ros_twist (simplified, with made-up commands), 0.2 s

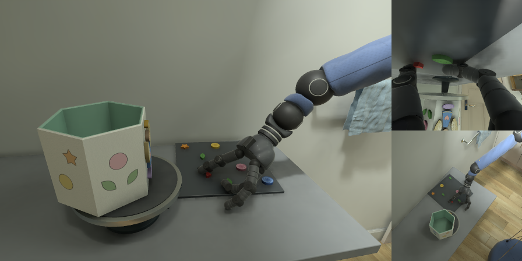R 707 -191 21, 7 74 -67, -100 9 -1, 100, tips 0 -102 172, 15 -17 149, -15 59 178. Camera 346 129 408, 76 -50 -42, -54 -84 2

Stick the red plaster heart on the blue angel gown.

twist: {linear: {x: -0.064, y: 0.015, z: 0.009}, angular: {x: 0.00, y: 0.00, z: 0.00}}
gripper: {position: 0.100}
thumb: {thumb_x: 0.000, thumb_y: 0.000, thumb_z: 0.000}
index: {index_x: 0.000, index_y: 0.000, index_z: 0.000}
middle: {middle_x: 0.000, middle_y: 0.000, middle_z: 0.000}
